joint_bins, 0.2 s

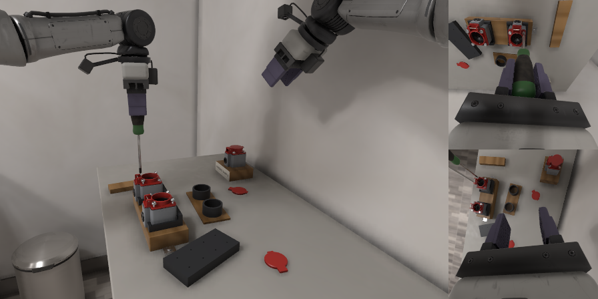R joints -19 37 -16 132 50 -62 -34, 294 -176 346, 29 60 -74, 91 -42 1, 50. L joints -27 5 -23 127 -6 -100 148, 199 130 259, 1 -1 -100, 81 59 0, 29. Torso joints 691. Base. Camera -353 -271 372, 91 30 -30, 33 -94 4

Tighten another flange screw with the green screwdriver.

128 128 128 128 128 128 128 135 129 130 127 124 130 131 124 0 128 128 128 128
